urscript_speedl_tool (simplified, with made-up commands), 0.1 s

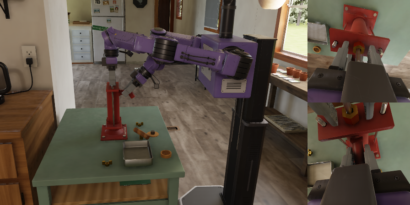R -133 401 1278, -70 71 -9, -13 0 99, 27. L -191 345 1271, 0 100 0, -13 0 99, 46. Base. Camera 616, 1 33 94, 100 -2 0

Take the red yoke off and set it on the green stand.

right: speedl(in_tool([0.000, 0.000, 0.000, 0.00, 0.00, 0.00]), a=5)
right: rq_move(254)
left: speedl(in_tool([0.000, 0.000, 0.000, 0.00, 0.00, 0.00]), a=5)
left: rq_move(130)
set_base([0.000, 0.000, 0.00])
